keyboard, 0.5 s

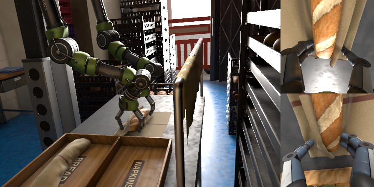R -79 453 983, 0 100 0, 95 0 -30, 69, tips 0 -44 145, 12 43 147, -12 42 147. L -21 452 1172, 0 100 0, -96 0 29, 68, tips 0 43 146, 12 -42 146, -12 -42 147. Base. Camera 470, -2 29 96, 100 8 0

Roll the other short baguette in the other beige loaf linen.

R> a18 w6 x2 index 0 -1 0 L> a19 w5 thumb 0 1 -1
